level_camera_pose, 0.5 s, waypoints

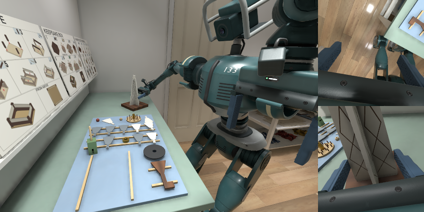R -182 342 1153, -64 29 -71, -74 0 67, 86. L 193 137 233, 0 100 0, -48 0 88, 110. Base. Camera 1209, 1 34 94, 100 -4 0
R455585538436529429426500567086 L548534308500600500452500588110 B500500500

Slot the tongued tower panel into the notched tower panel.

R455588538436529429426500567076 B499500500
